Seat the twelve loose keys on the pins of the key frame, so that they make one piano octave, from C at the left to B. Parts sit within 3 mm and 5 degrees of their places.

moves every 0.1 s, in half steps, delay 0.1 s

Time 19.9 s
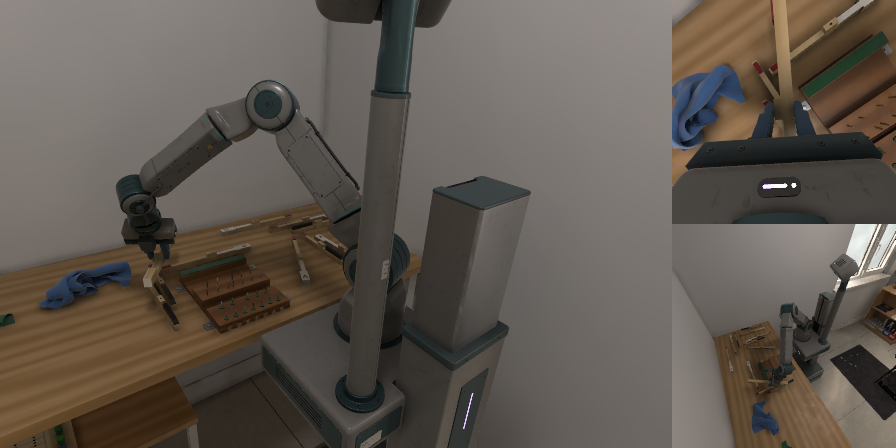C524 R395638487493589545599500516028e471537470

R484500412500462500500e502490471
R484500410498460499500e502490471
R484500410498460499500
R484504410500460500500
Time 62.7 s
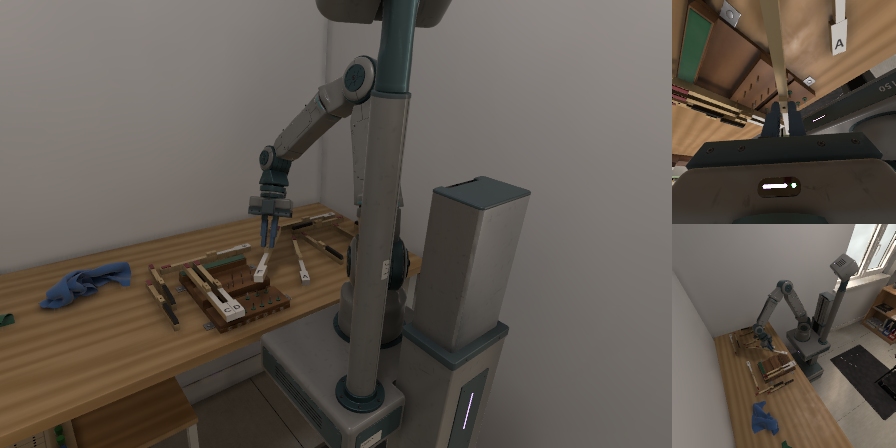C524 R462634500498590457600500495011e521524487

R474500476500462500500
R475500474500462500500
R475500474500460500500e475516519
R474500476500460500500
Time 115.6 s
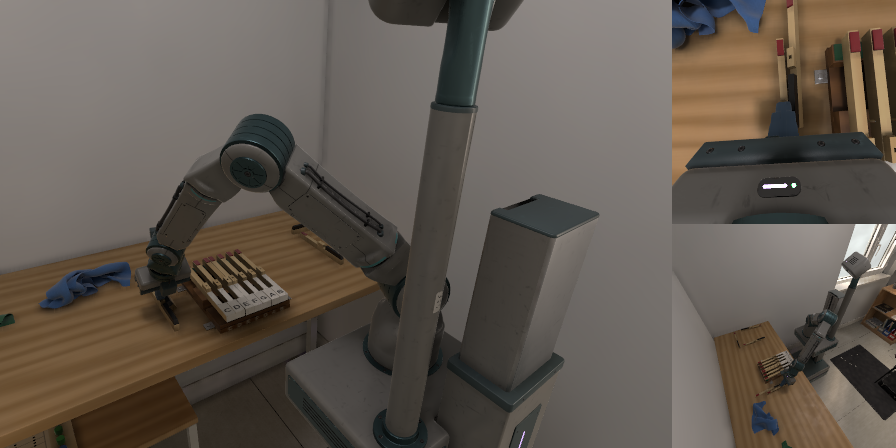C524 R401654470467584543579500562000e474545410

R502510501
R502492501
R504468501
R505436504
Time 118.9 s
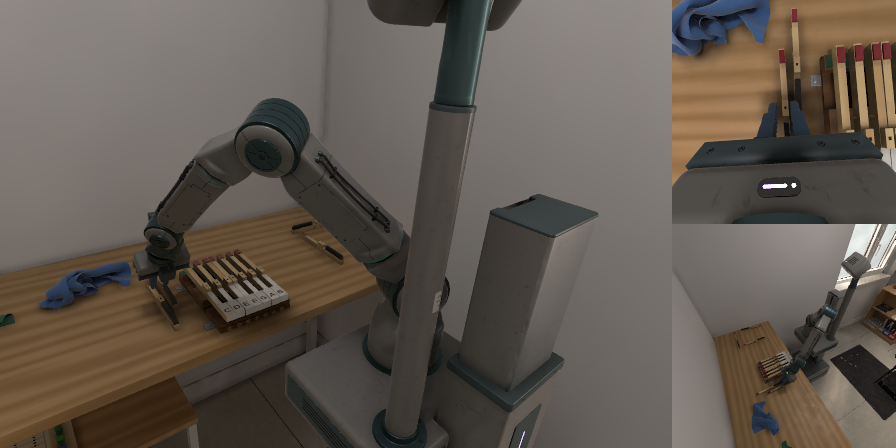C524 R402645469467585542578500562018e480539411

hold
hold
R499522504500500500503
R498542506
R498548506
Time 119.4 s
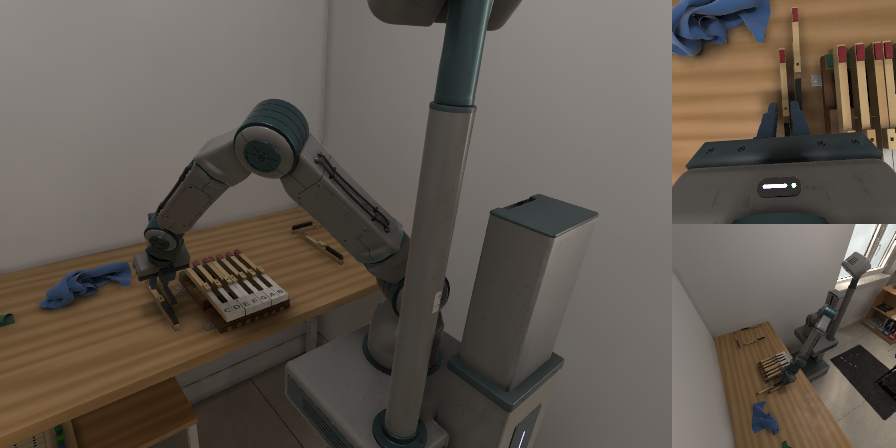C524 R401646469467585542578500562021e479539411

R501538503
R502528501
R500520500
R500518500
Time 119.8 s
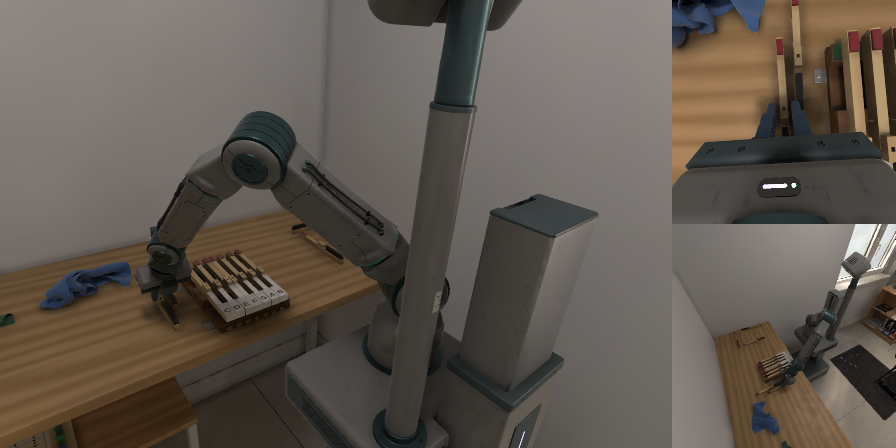C524 R401654470467585542578500562021e474544411

hold
hold
R500518500498500499479
hold
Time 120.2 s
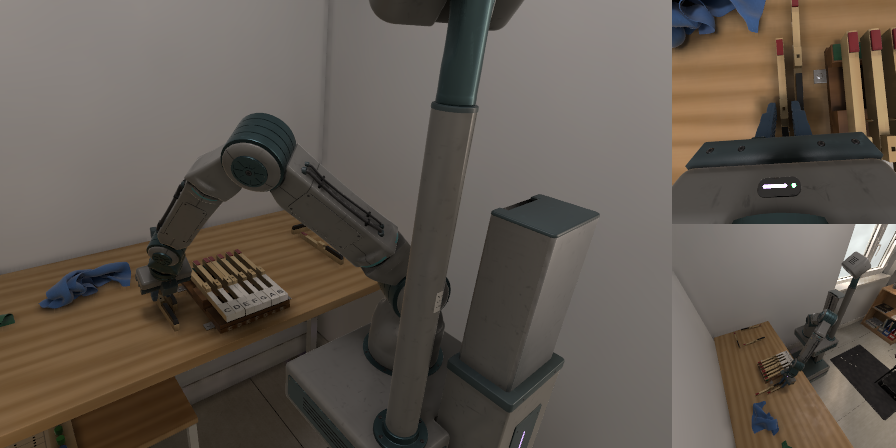C524 R401654470467584543578499562021e474544410

hold
hold
R502504501
R502482501
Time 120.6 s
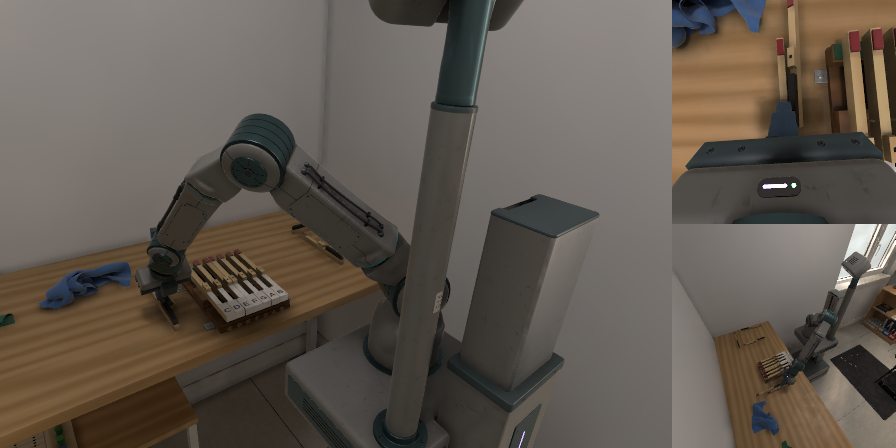C524 R401654470466584543578500562000e474545410

R504452501
R505422504
R520418509
R540422518
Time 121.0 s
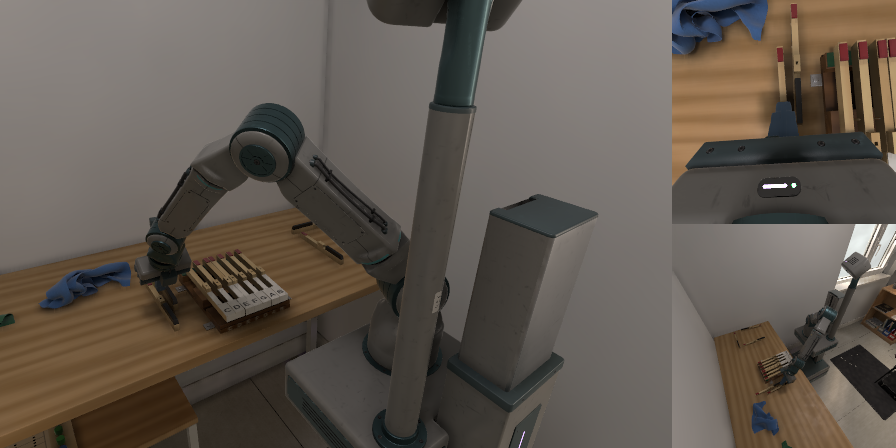C524 R402646470467584542578500562000e479539411

R564440530
R582466539
R586492540
R579508536
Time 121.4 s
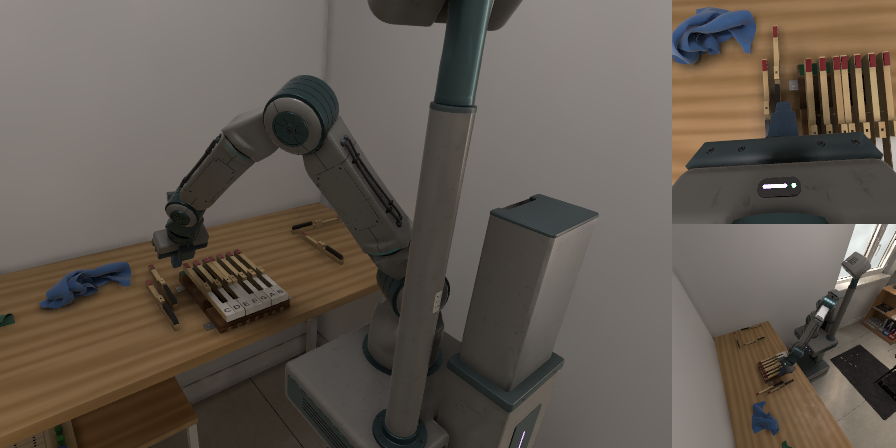C524 R414633475467585542578500562000e492529415

R559516526
R537524517
R516522508
R506514502
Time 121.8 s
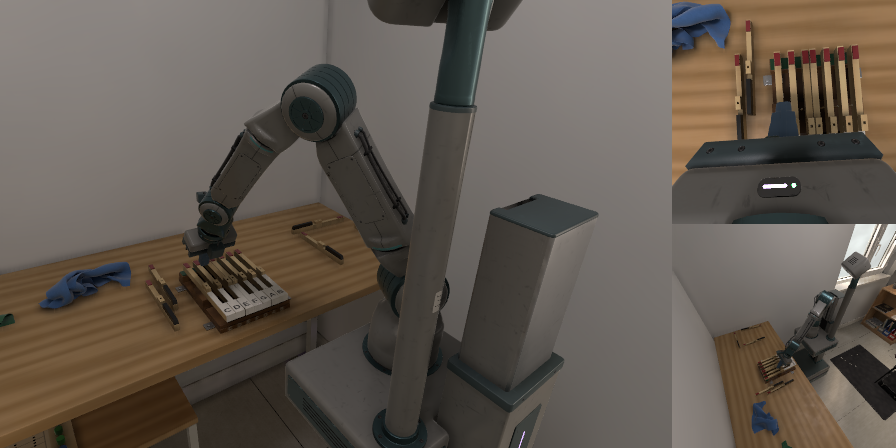C524 R426636481467585542578500562000e496526418

hold
R500502500
hold
hold
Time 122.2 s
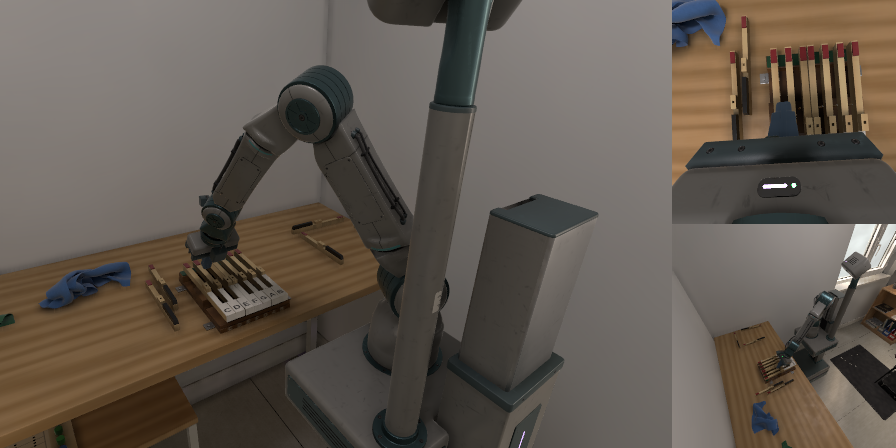C524 R427638481467585542578500562000e495526418

hold
R491486495500502500518
R477474488
R453478477500500500500
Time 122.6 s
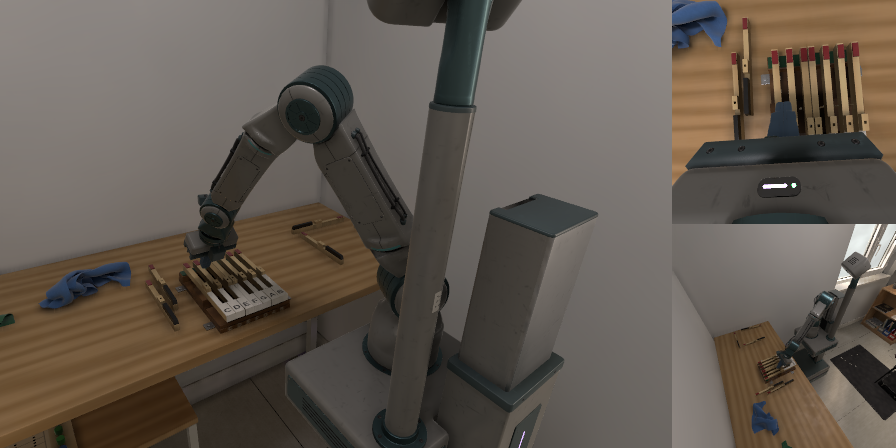C524 R426636481467585542579500562014e495526418

R433492468
R415504458
R412510455500498500500
R426526462
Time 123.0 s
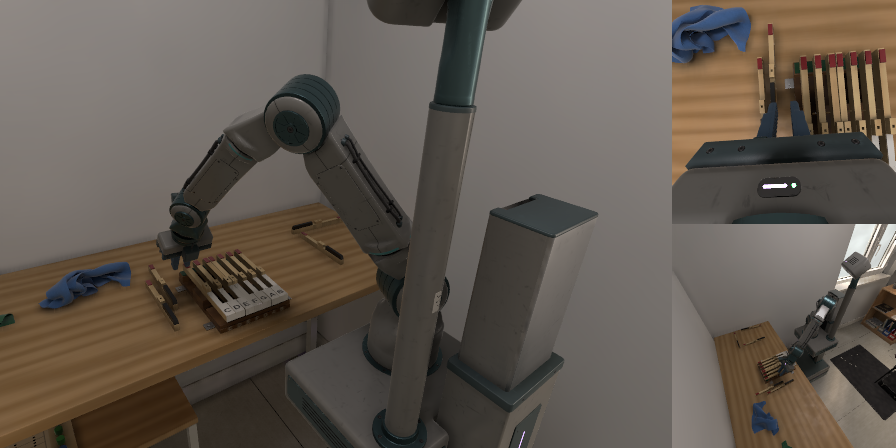C524 R411635474467585542579500562018e491529414

R447542475
R473544486
R489538494
R500522500
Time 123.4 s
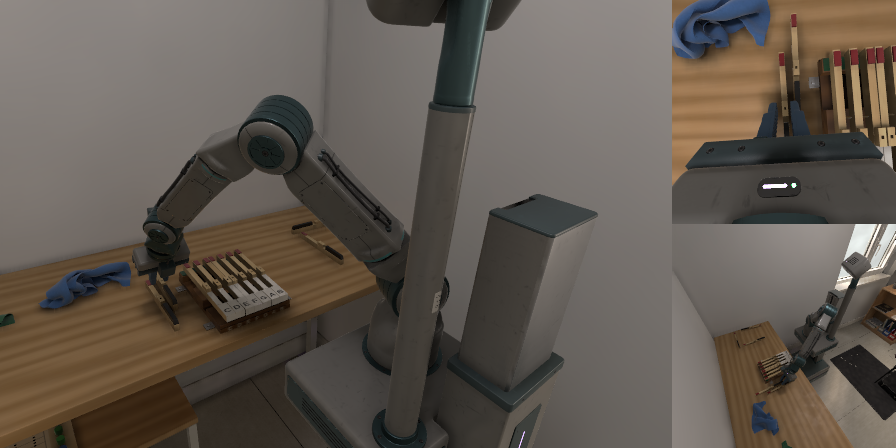C524 R401643469467585542578499562018e481537411

R501510503
hold
R500500500
hold
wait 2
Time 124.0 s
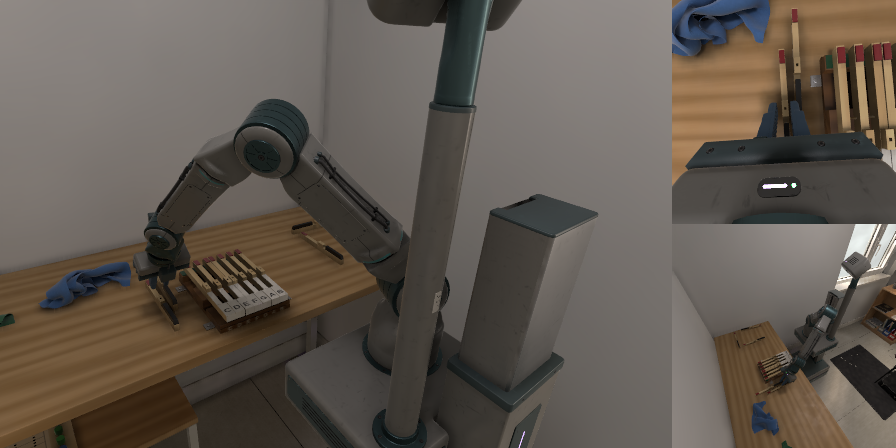C524 R401645469467585542578500562018e479539411

R499522504500500500503
R498542506500502500500
R497548503
R497538501
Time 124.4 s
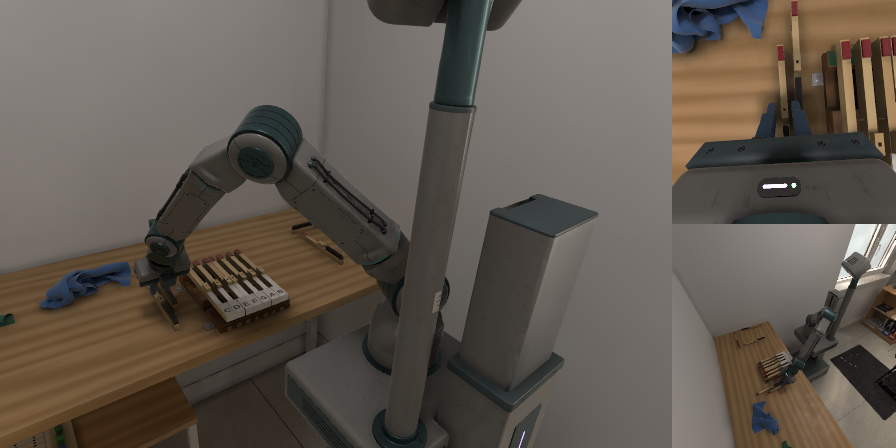C524 R401650470468585542579499562021e477541411

R502528501
R502522501
hold
R500504500
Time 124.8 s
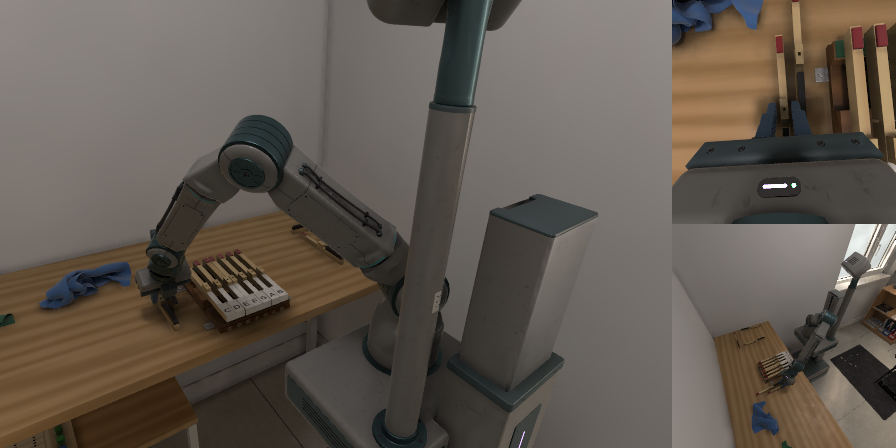C524 R401656470467585542579500562021e473545410

hold
hold
R500500500500500500479
hold
hold
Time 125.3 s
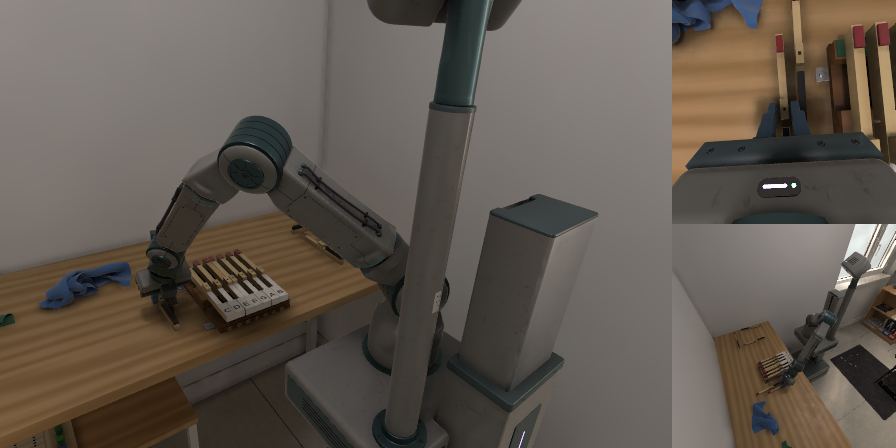C524 R401656470467585542579500562011e473545410

hold
R502488501
R500466500
R502442501
R505422504
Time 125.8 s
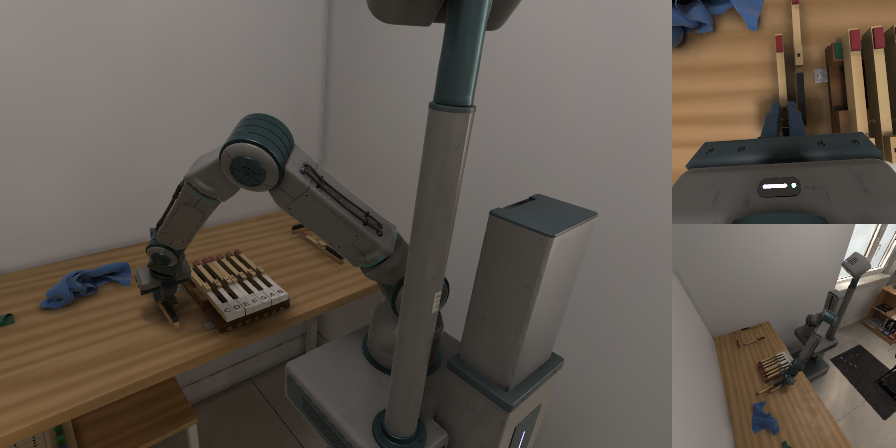C524 R401653470467585542579500562011e475544410

R520418511
R542422521
R564442530
R583468537
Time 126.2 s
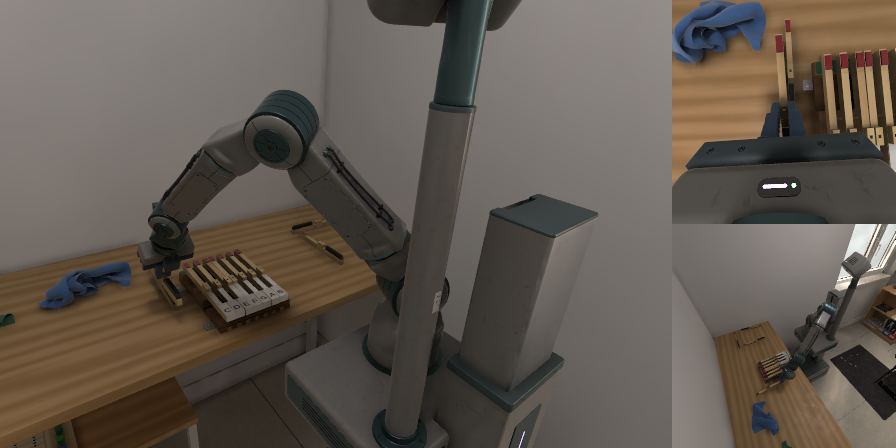C524 R405637472467585542579500562011e485534412

R588492541
R578506537
R558514528
R535522516
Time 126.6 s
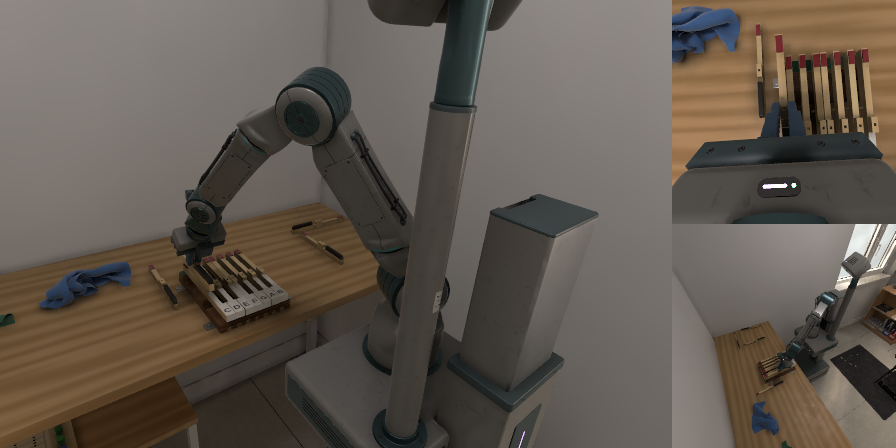C524 R422634480467585542579500562011e495526417

R516522508
R506514502
hold
R500500500
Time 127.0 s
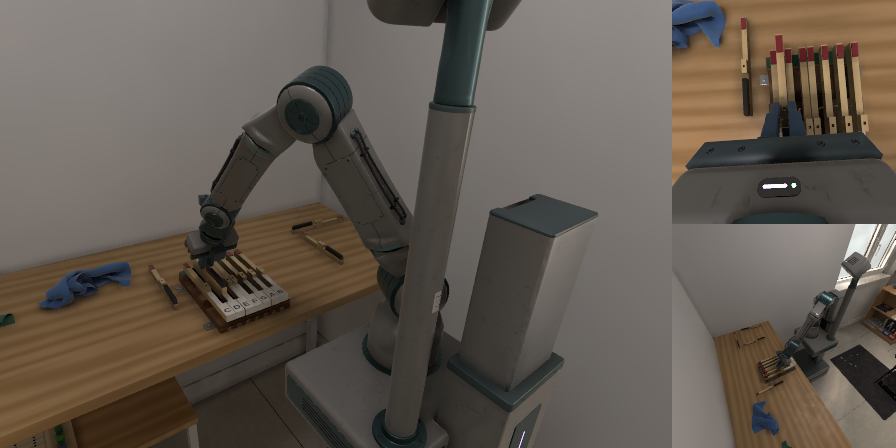C524 R427638482468585542579500562011e495526418

hold
hold
hold
R500512500
R499524502
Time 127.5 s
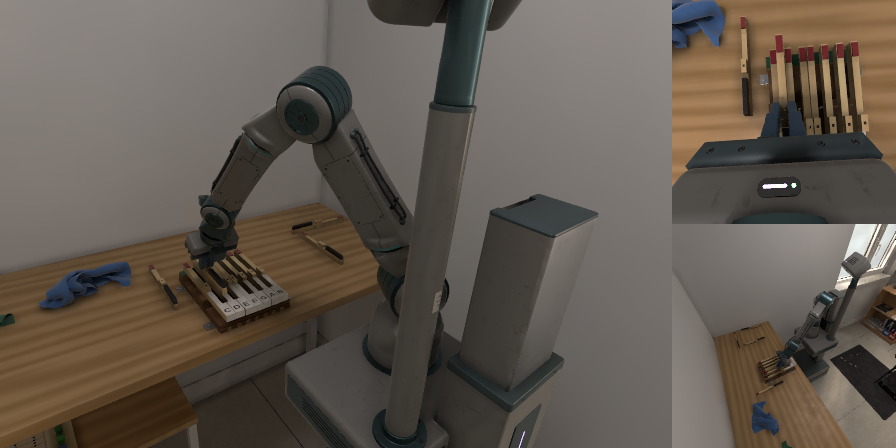C524 R427638482467585542579500562011e495526418

R499526502
R500520500
R501518498
R500518500
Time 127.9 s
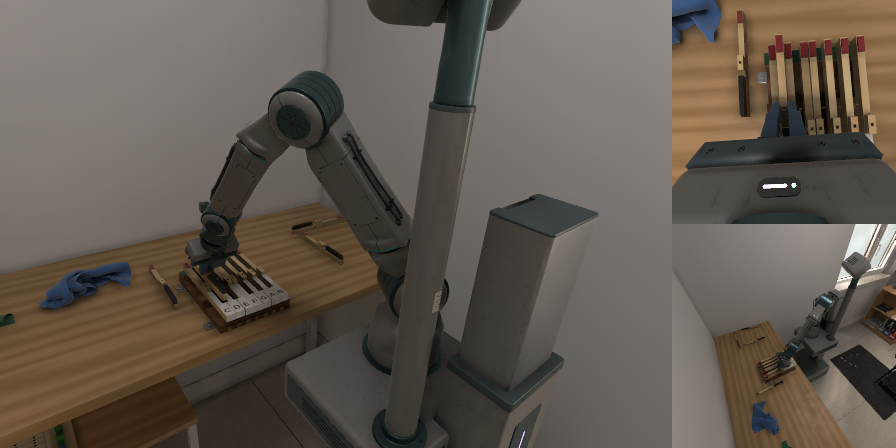C524 R427643482467585542579500562011e491528419

R500516500
R500516500
R500514500
R500512500
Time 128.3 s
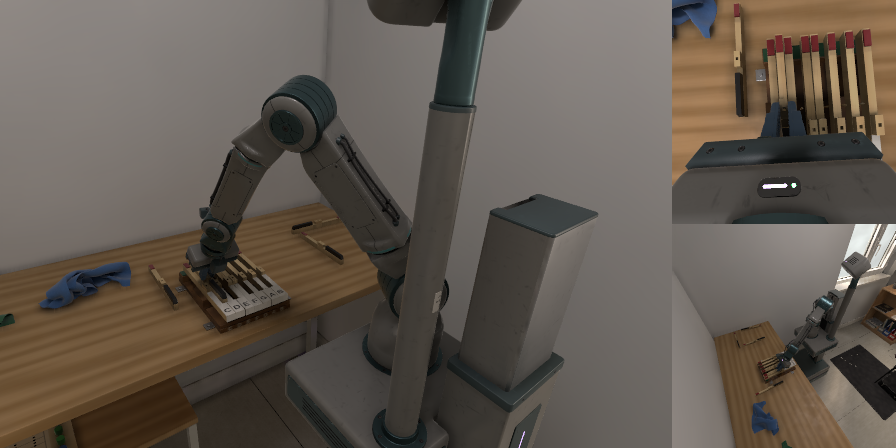C524 R427646482467585542579500562011e489530419

hold
hold
hold
R500500500500500500510
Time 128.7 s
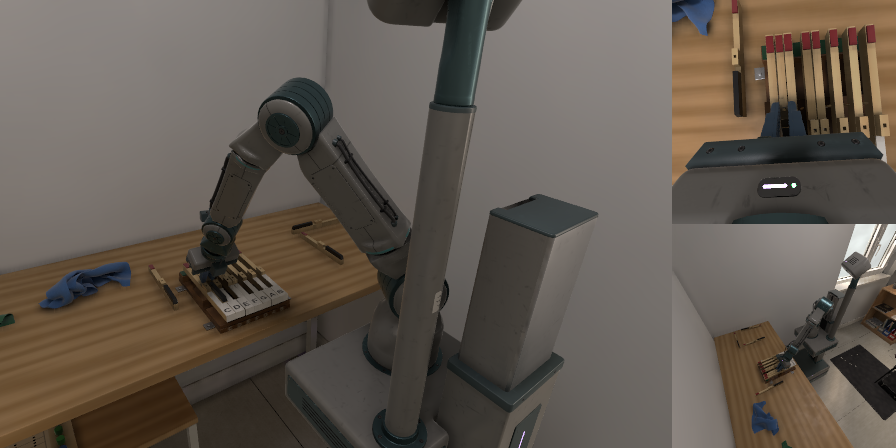C524 R427648482467585542579500562011e488531419

R500500500500500500507
hold
hold
R500488500
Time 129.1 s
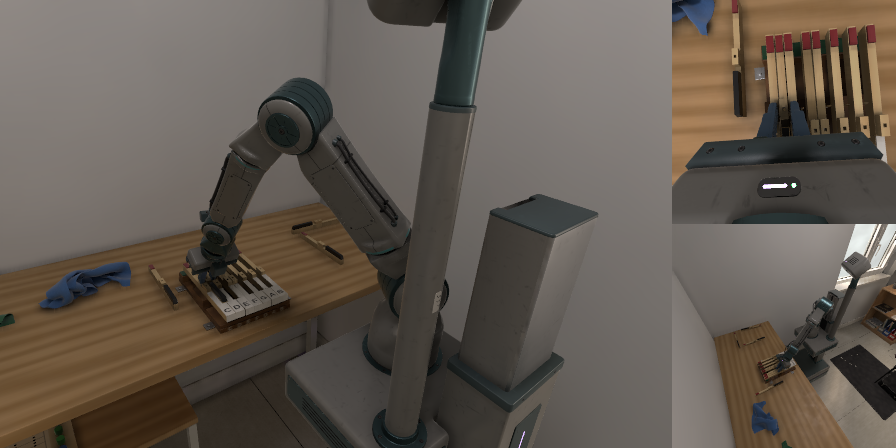C524 R427648482468585542579500562018e488531419

R500466500
R490448503
R470440507
R445450513
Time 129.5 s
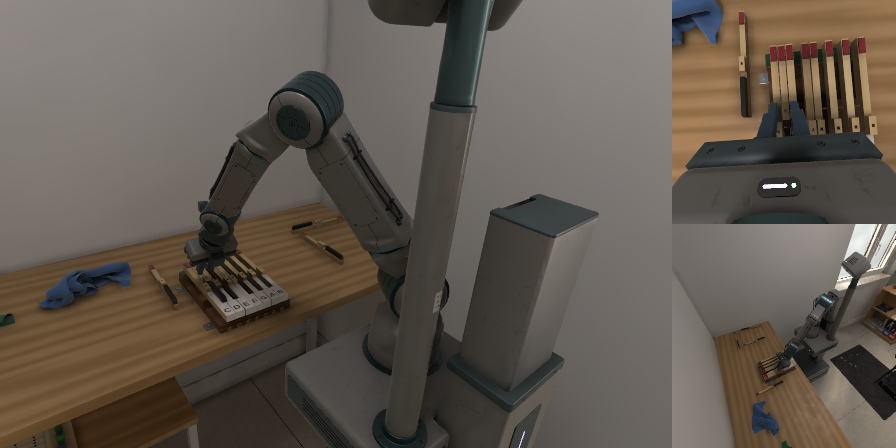C524 R425640482467585542579500562018e492528419

R420468517500502500500
R406490523502502501500
R397504522
R409518519501500503500e440548526
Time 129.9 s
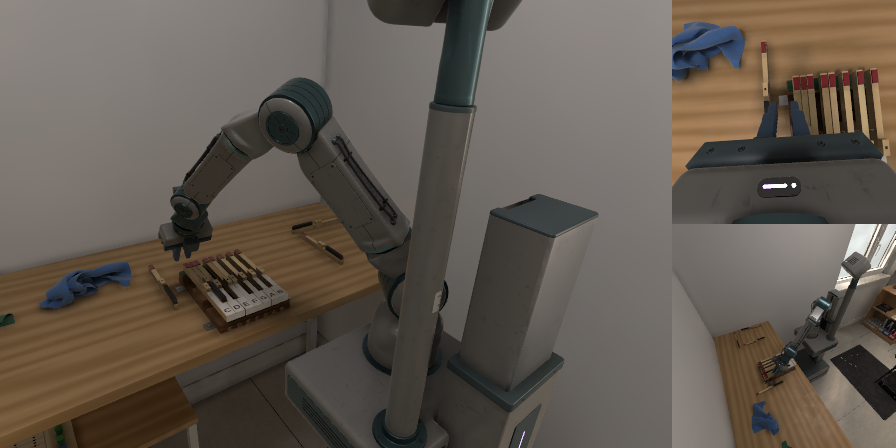C524 R408635486468584543579499561018e487531421

R429534516
R456542512
R480542504
R496530501
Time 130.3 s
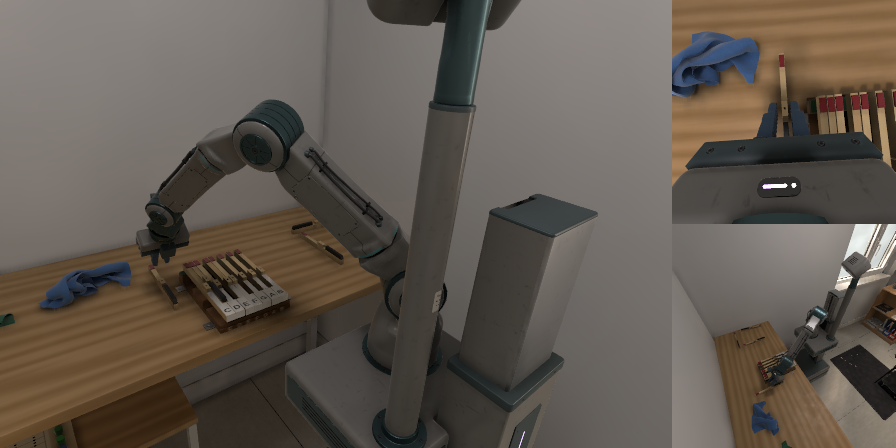C524 R395642489467584543579499561018e476541425

R500516500
hold
hold
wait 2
R499522502500502500510
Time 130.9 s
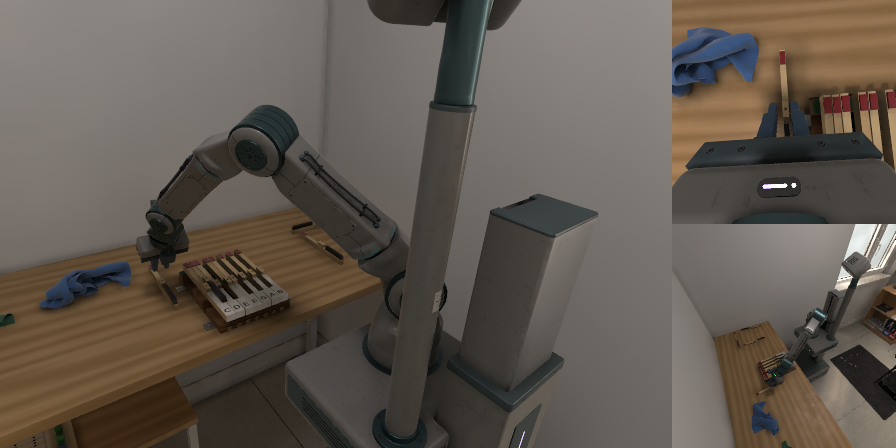C524 R395645489467584543579500561018e474543426

R501542504
R499548504500502500500
R501538503
R500526500
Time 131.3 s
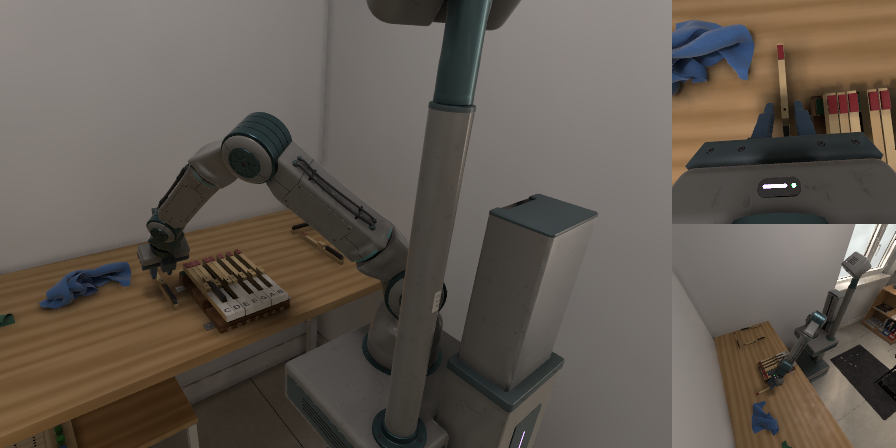C524 R394652489468584544580500560028e471547426

R500520500
R500510500
hold
hold
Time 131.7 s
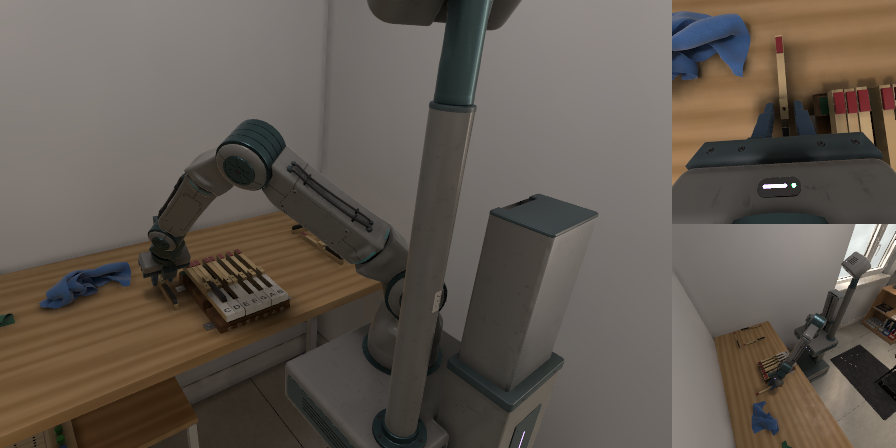C524 R394656490467584544580500560028e469550425

hold
R500500500500500500472
hold
hold
hold
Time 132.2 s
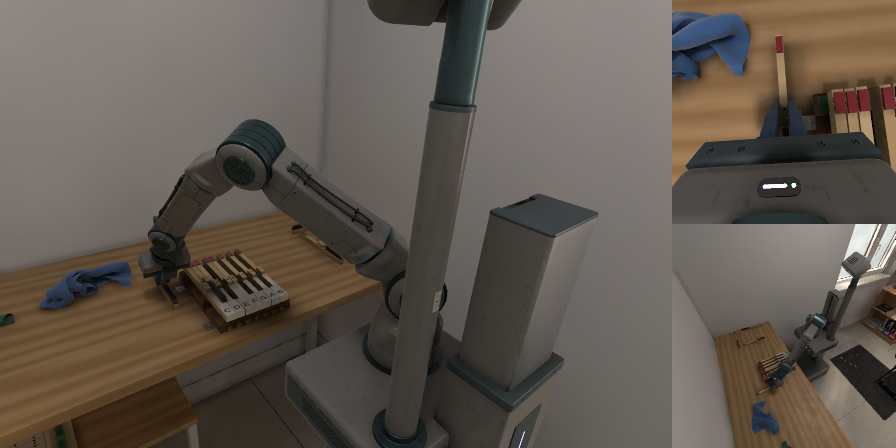C524 R394656489467584544580500560011e468550425

R500486500
R500460500
R506432500
R517412500
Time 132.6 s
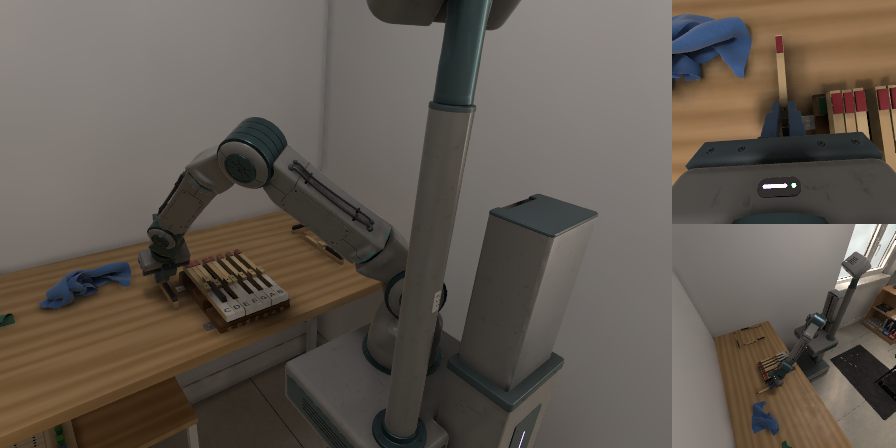C524 R394653489467584544580500560011e470548425

R539414497
R570428494500498500500
R596452493
R611476492
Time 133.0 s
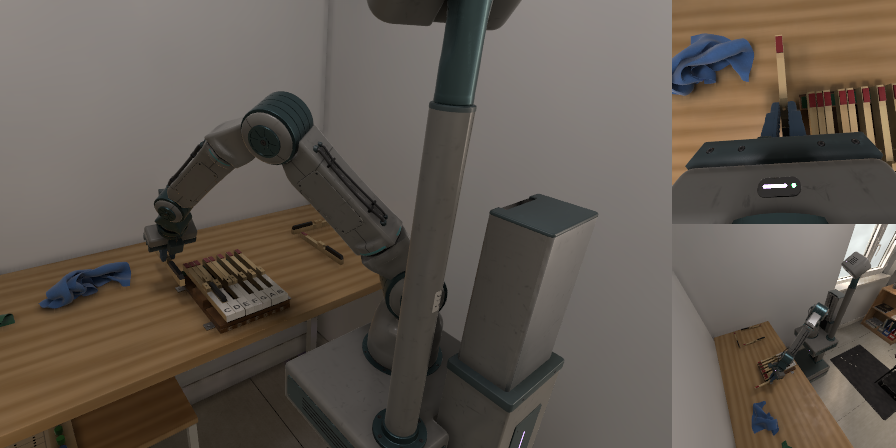C524 R402636489467584543580500560011e482535424

R611498490501498498500
R601508490
R578516493
R552524497500500500500
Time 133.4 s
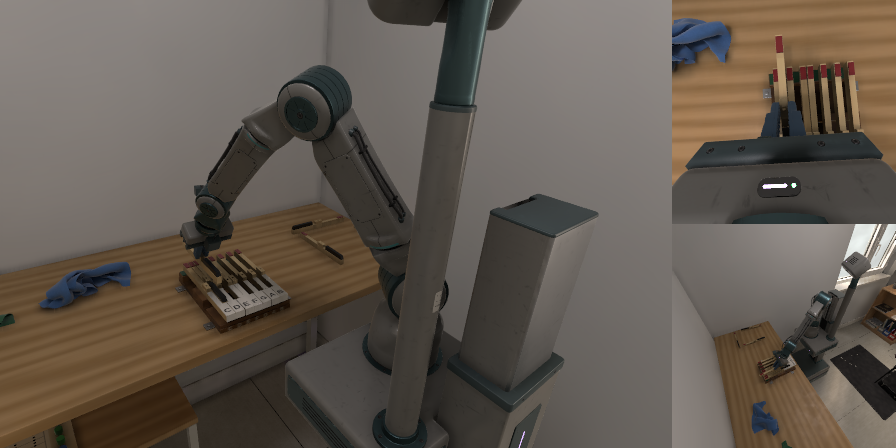C524 R425634487466584543579500562011e496525422

R526522498
R511514499
hold
R500502500
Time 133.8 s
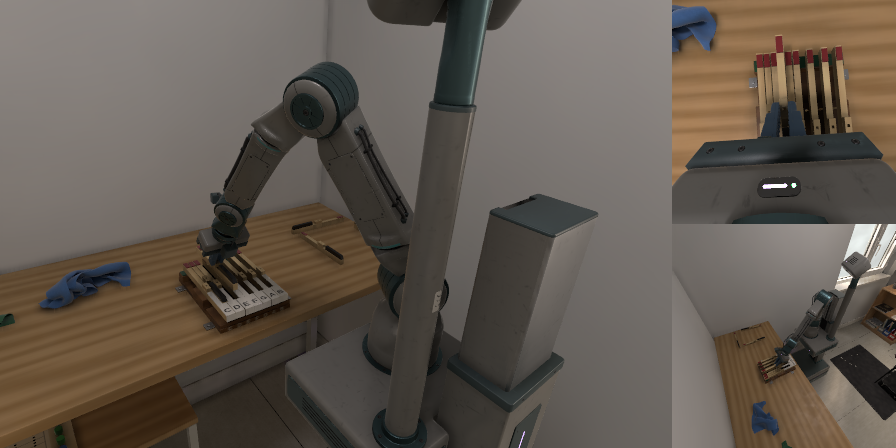C524 R432638486466584543579500562011e497525421

hold
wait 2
R501510498
R501522498497502501500
R501524498
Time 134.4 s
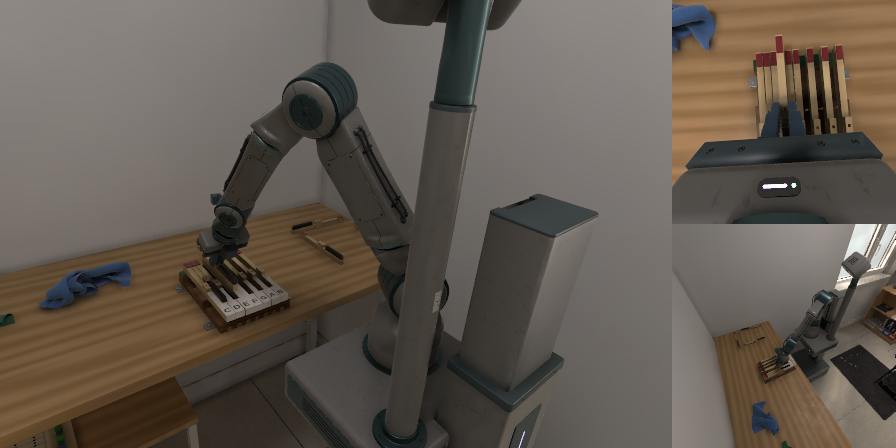C524 R432639486466584543579500562011e496525421

R502520501
R500518500
R500518500
R500516500
